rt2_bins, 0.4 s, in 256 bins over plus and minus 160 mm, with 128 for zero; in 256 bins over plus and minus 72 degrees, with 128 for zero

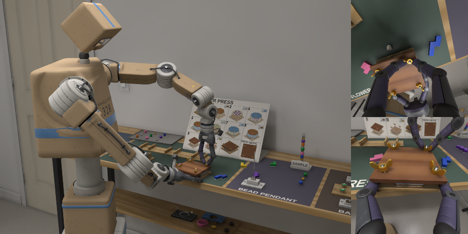R 406 133 11, 56 74 -38, 80 -60 -1, 118, tips 0 -68 146, 0 66 147. L 493 176 60, 0 -1 -100, 58 -82 0, 13, tips 0 15 146, 0 -14 147. Base. Camera 337 -1414 692, 1 97 -26, 100 -1 -1

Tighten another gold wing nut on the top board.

0 128 128 128 127 127 130 46 128 128 128 128 129 128 128 128 133 128 128 150 242 128 131 128 128 125 128 128 128 128
